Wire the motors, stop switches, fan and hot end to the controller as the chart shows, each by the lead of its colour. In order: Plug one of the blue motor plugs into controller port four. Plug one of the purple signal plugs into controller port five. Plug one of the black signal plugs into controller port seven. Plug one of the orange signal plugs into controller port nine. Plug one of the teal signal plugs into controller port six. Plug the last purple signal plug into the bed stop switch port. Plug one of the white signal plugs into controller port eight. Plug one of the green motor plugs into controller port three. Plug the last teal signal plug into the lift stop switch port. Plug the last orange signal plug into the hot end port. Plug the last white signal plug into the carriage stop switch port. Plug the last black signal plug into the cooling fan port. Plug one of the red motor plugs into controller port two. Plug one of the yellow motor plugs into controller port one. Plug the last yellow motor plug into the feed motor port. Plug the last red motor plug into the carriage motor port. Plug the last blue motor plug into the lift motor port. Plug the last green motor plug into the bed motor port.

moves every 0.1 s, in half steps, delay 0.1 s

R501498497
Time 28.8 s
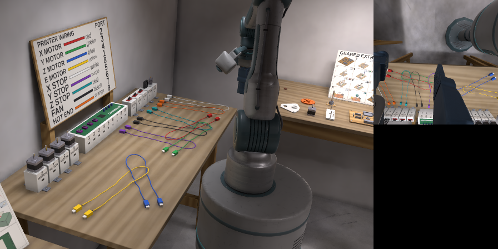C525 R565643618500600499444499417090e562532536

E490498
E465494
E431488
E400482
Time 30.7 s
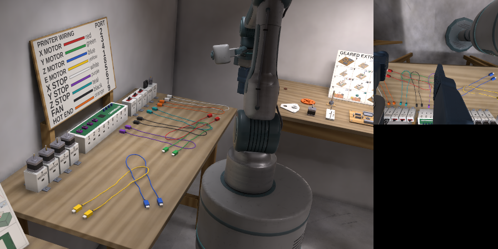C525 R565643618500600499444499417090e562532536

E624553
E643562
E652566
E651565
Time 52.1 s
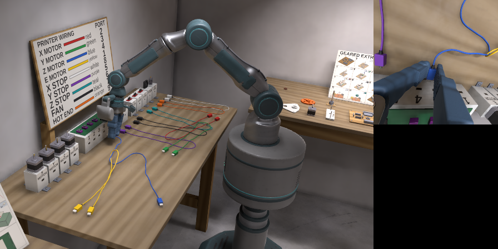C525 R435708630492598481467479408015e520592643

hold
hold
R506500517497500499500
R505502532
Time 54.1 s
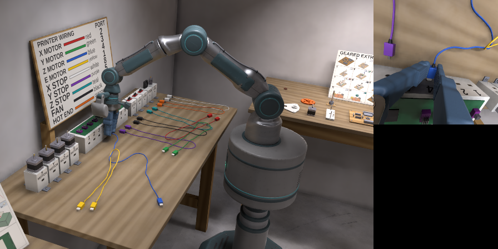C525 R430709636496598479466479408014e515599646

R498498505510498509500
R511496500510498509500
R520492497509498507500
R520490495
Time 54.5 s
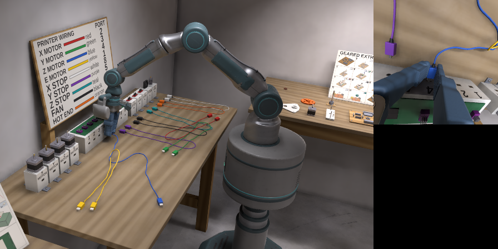C525 R431709636491598485468483407014e517595645

hold
hold
R504498501
hold
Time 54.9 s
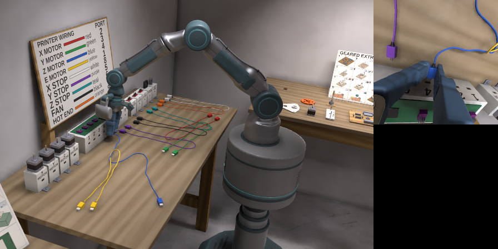C525 R432709636491599486468484406014e519593644

hold
R497498503
R491500505502500499500
R489500506
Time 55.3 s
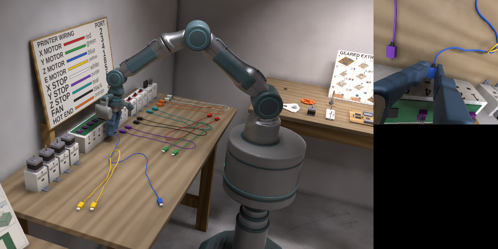C525 R432709636491599486468484406014e519593644

R489498504504500499500
R493496504508500497500
R495496504508500497500
R495498504494498502500
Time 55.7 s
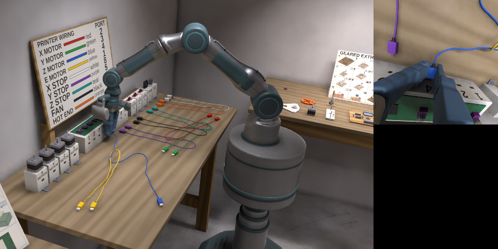C525 R430709636493599490468489406014e517596643

R492496503482498508500
R489498504489500506500
R483498506504500499500
R479498507
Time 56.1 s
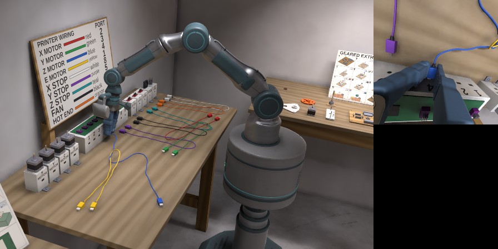C525 R429709637491598484468482407014e517596645

R475498508503500503500
hold
hold
hold
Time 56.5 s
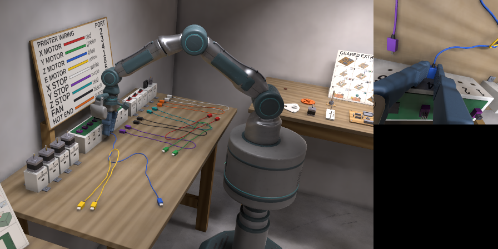C525 R428709637493599487467485407014e515598644

R492498503
R501498502499496504510
R503498501499496503504
hold
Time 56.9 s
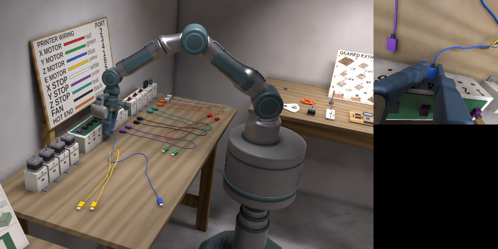C525 R428709637492599486468484407014e516597644

R501498502501498502500
R501496504
R503486503
R508472504500500500503
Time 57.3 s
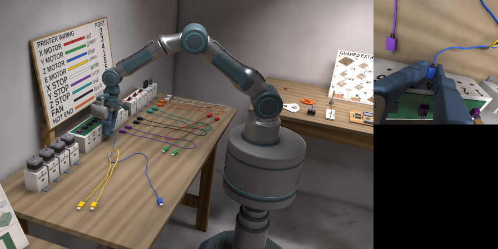C525 R428709637492599487468485406018e516596644

R515458501
R523456500500500500507
R536464517498502501500
R544474542497504499505
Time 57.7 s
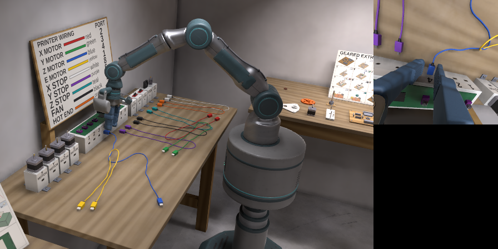C525 R431701637491599487468485407026e520592644

R549486566497506497500
R547500577496508495500
R542510572498508494500
R534512558499506496500
